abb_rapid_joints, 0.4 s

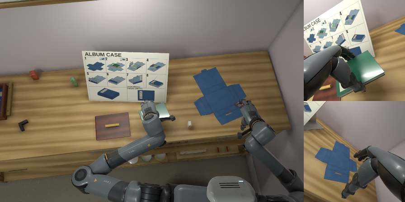R joints 12 48 -22 142 24 -83 42, 499 -165 943, 18 3 -98, 96 20 19, 96, tips 17 -13 122, 29 106 123, 6 107 125, -18 107 121. L joints 8 70 -22 143 32 -85 88, 480 245 906, 7 -16 -98, -89 -45 1, 83, tips 17 4 124, 28 -95 125, 6 -96 125, -17 -96 121. Torso joints 589. Base. Camera 16 213 2209, 38 4 -93, 10 -99 0
T_ROB_R: MoveAbsJ [12.2,48.2,-22.3,142.2,23.5,-83.0,42.4], vmax, fine, tool0;
T_ROB_R: g_MoveTo 96.0;
T_ROB_R: Set_thumb [16.9,-12.8,121.9];
T_ROB_R: Set_index [29.1,106.0,123.5];
T_ROB_R: Set_middle [5.6,107.0,124.6];
T_ROB_R: Set_ring [-18.0,106.9,121.1];
T_ROB_L: MoveAbsJ [7.9,70.4,-22.2,142.8,31.5,-85.0,88.1], vmax, fine, tool0;
T_ROB_L: g_MoveTo 82.6;
T_ROB_L: Set_thumb [17.1,3.7,123.7];
T_ROB_L: Set_index [28.0,-95.0,124.9];
T_ROB_L: Set_middle [5.6,-95.7,124.6];
T_ROB_L: Set_ring [-17.0,-95.9,121.2];
Set_torso [589.0];
Set_base [0.0,0.0,0.0];

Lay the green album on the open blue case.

T_ROB_R: MoveAbsJ [12.1,48.2,-22.4,142.4,23.4,-83.0,42.5], vmax, fine, tool0;
T_ROB_R: Set_thumb [16.8,-12.7,121.9];
T_ROB_R: Set_index [29.1,105.9,123.5];
T_ROB_R: Set_ring [-18.0,106.8,121.1];
T_ROB_L: MoveAbsJ [7.7,70.5,-21.9,143.0,31.5,-85.0,88.2], vmax, fine, tool0;
T_ROB_L: g_MoveTo 67.7;
T_ROB_L: Set_thumb [18.3,-22.3,124.8];
T_ROB_L: Set_index [27.0,-78.4,125.8];
T_ROB_L: Set_middle [5.6,-87.4,124.5];
T_ROB_L: Set_ring [-17.0,-92.0,121.5];
Set_base [31.4,-3.1,-11.9];
